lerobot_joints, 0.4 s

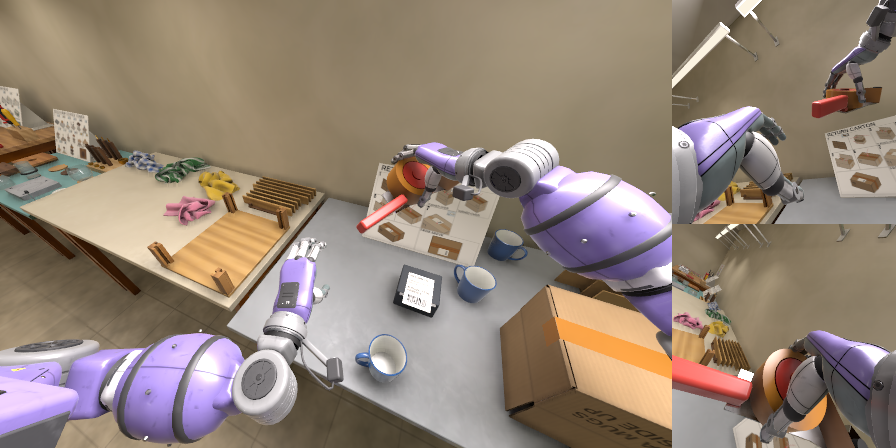R joints 64 44 -47 102 56 -44 13, 578 -100 1164, 41 29 -86, 71 49 51, 96, tips 14 -13 122, 22 109 122, 4 107 125, -12 104 122. L joints 36 46 -82 137 -56 -84 103, 378 76 1064, 79 -20 -58, -61 -21 -76, 75, tips 15 -2 125, 21 -92 126, 4 -92 125, -12 -93 122. Torso joints 534. Base. Head 7 41. Camera 94 10 1437, 75 10 -66, 13 -99 0
{"right_j1.pos": 64.2, "right_j2.pos": 43.7, "right_j3.pos": -47.0, "right_j4.pos": 101.8, "right_j5.pos": 55.6, "right_j6.pos": -44.4, "right_j7.pos": 13.1, "right_grip.pos": 100, "right_thumb_x.pos": 13.9, "right_thumb_y.pos": -13.3, "right_thumb_z.pos": 122.1, "right_index_x.pos": 21.7, "right_index_y.pos": 109.2, "right_index_z.pos": 122.2, "right_middle_x.pos": 4.1, "right_middle_y.pos": 107.1, "right_middle_z.pos": 125.1, "right_ring_x.pos": -12.5, "right_ring_y.pos": 104.1, "right_ring_z.pos": 121.7, "left_j1.pos": 36.2, "left_j2.pos": 45.6, "left_j3.pos": -81.9, "left_j4.pos": 137.0, "left_j5.pos": -56.3, "left_j6.pos": -84.0, "left_j7.pos": 103.0, "left_grip.pos": 78, "left_thumb_x.pos": 14.8, "left_thumb_y.pos": -1.6, "left_thumb_z.pos": 124.6, "left_index_x.pos": 21.1, "left_index_y.pos": -91.7, "left_index_z.pos": 125.9, "left_middle_x.pos": 3.8, "left_middle_y.pos": -92.1, "left_middle_z.pos": 125.4, "left_ring_x.pos": -12.4, "left_ring_y.pos": -92.7, "left_ring_z.pos": 121.7, "t1.pos": 533.8, "forward.pos": 0.0, "left.pos": 0.0, "turn_left.pos": 0.0, "pan.pos": 7.5, "tilt.pos": 41.2}

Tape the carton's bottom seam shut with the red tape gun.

{"right_j1.pos": 64.3, "right_j2.pos": 43.9, "right_j3.pos": -47.0, "right_j4.pos": 101.9, "right_j5.pos": 55.7, "right_j6.pos": -44.5, "right_j7.pos": 13.1, "right_grip.pos": 95, "right_thumb_x.pos": 11.9, "right_thumb_y.pos": 19.7, "right_thumb_z.pos": 126.1, "right_index_x.pos": 19.7, "right_index_y.pos": 82.8, "right_index_z.pos": 128.1, "right_middle_x.pos": 4.1, "right_middle_y.pos": 93.4, "right_middle_z.pos": 126.1, "right_ring_x.pos": -10.9, "right_ring_y.pos": 94.9, "right_ring_z.pos": 123.5, "left_j1.pos": 36.1, "left_j2.pos": 45.4, "left_j3.pos": -82.0, "left_j4.pos": 136.9, "left_j5.pos": -56.4, "left_j6.pos": -84.1, "left_j7.pos": 102.9, "left_grip.pos": 79, "left_thumb_x.pos": 14.8, "left_thumb_y.pos": -1.7, "left_thumb_z.pos": 124.6, "left_index_x.pos": 21.0, "left_index_y.pos": -91.1, "left_index_z.pos": 125.8, "left_middle_x.pos": 3.8, "left_middle_y.pos": -92.2, "left_middle_z.pos": 125.4, "left_ring_x.pos": -12.3, "left_ring_y.pos": -92.8, "left_ring_z.pos": 121.7, "t1.pos": 534.0, "forward.pos": -0.2, "left.pos": -1.0, "turn_left.pos": -0.2, "pan.pos": 7.5, "tilt.pos": 41.2}
